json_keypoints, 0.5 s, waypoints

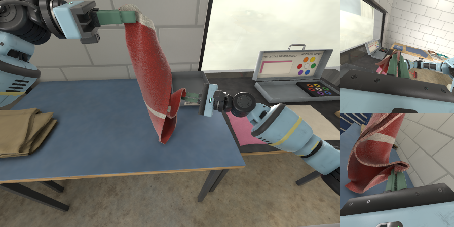R 601 -82 1010, 42 90 -9, 57 -19 80, 4. L 548 56 1275, 12 -99 0, -99 -12 1, 5. Base. Head -4 45. Camera 186 -6 1336, 71 -5 -71, -7 -100 0
{"right": {"points": [550.6, -189.8, 1021.3, 594.6, -79.4, 1000.9, 608.1, -83.9, 1019.7]}, "left": {"points": [534.1, 175.3, 1274.5, 535.8, 54.7, 1274.8, 560.8, 57.6, 1274.6]}, "base": [0.0, 0.0, 0.000], "head": [-0.070, 0.785]}

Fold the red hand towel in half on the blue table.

{"right": {"points": [563.2, -199.5, 1065.7, 600.5, -87.0, 1043.3, 608.5, -87.7, 1067.7]}, "left": {"points": [521.8, 188.5, 1228.2, 526.9, 68.2, 1228.4, 546.7, 70.7, 1228.2]}, "base": [-0.2, 0.0, 0.000]}
